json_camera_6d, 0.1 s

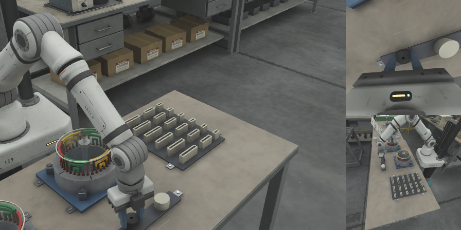R -111 281 1039, -3 84 54, 82 -28 49, 38. Camera 1675, 3 -84 -54
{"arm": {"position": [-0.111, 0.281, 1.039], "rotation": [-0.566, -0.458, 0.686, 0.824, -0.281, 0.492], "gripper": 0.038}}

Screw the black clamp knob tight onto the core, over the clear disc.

{"arm": {"position": [-0.114, 0.256, 1.029], "rotation": [-0.580, -0.453, 0.677, 0.814, -0.289, 0.504], "gripper": 0.028}}
